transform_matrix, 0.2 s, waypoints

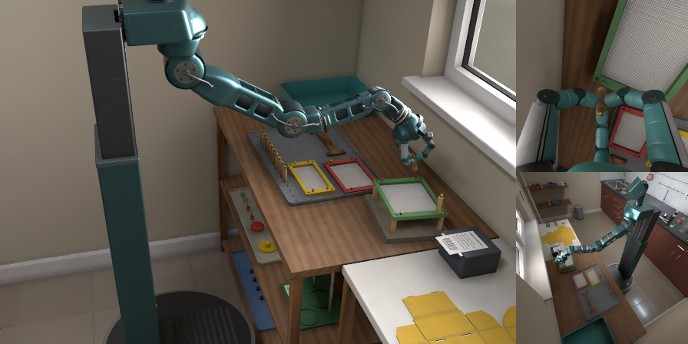R 754 -72 145, 25 -8 -96, -92 29 -26, 9, tips 0 -14 135, 11 6 136, -11 6 136. Base. Camera -92 -1473 1056, 21 83 -52, 97 -24 0
matrix: -0.300 -0.920 0.251 0.754 -0.954 0.288 -0.084 -0.072 0.005 -0.264 -0.964 0.145; gripper: 0.009; thumb: 0.000 -0.014 0.135; index: 0.011 0.006 0.136; middle: -0.011 0.006 0.136
base: 0.000 0.000 0.000

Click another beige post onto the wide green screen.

matrix: -0.299 -0.919 0.258 0.759 -0.954 0.286 -0.085 -0.078 0.004 -0.272 -0.962 0.138; gripper: 0.000; thumb: 0.000 -0.010 0.133; index: 0.005 0.003 0.131; middle: -0.005 0.002 0.132
